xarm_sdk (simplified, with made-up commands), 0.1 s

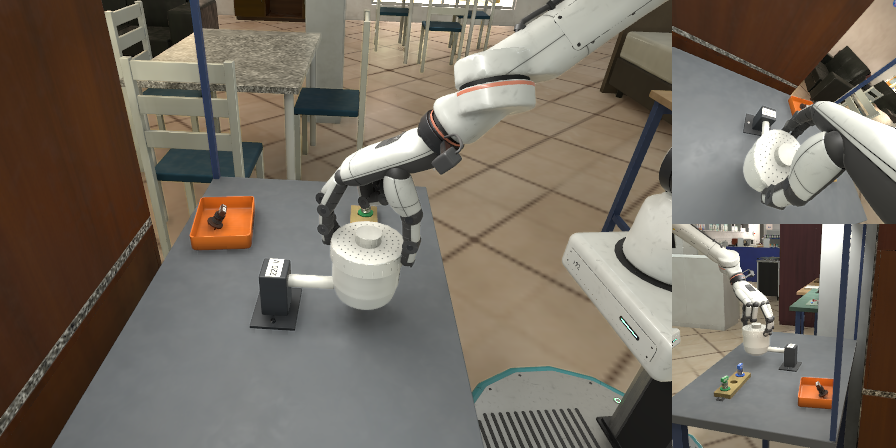R 593 10 150, 0 1 -100, 85 -53 0, 106, tips 21 3 177, 33 130 178, 8 130 178, -14 61 79, -31 60 72. Base. Camera 700 584 563, -8 -83 -55, -100 8 3
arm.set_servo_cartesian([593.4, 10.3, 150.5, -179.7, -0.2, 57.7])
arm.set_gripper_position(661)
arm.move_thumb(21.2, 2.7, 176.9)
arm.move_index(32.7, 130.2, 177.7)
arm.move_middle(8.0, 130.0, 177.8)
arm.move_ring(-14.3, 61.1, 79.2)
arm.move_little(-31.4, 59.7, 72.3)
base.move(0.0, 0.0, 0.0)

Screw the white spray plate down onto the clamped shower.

arm.set_servo_cartesian([594.0, 13.0, 151.2, -179.8, 0.0, 35.1])
arm.set_gripper_position(568)
arm.move_thumb(27.1, 40.8, 174.9)
arm.move_index(32.1, 107.9, 177.9)
arm.move_middle(8.6, 110.9, 175.9)
arm.move_ring(-14.7, 60.9, 79.3)
arm.move_little(-30.8, 59.6, 72.3)
